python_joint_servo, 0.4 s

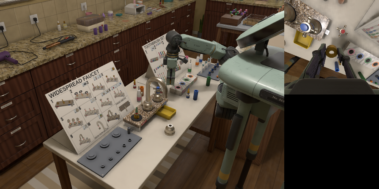R joints 60 106 -59 116 -61 109 -157, 591 14 1001, 0 0 -100, 68 -73 0, 34. Torso joints 579. Base. Camera -210 918 1664, 64 -55 -54, -65 -76 0
arm.servo_j([1.041, 1.847, -1.030, 2.026, -1.062, 1.897, -2.739])
arm.gripper.move(0.034)
torso.move(0.579)
base.move(0.000, 0.000, 0.000)

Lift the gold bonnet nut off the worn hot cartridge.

arm.servo_j([1.163, 1.775, -1.201, 2.214, -1.177, 1.735, -2.716])
arm.gripper.move(0.024)
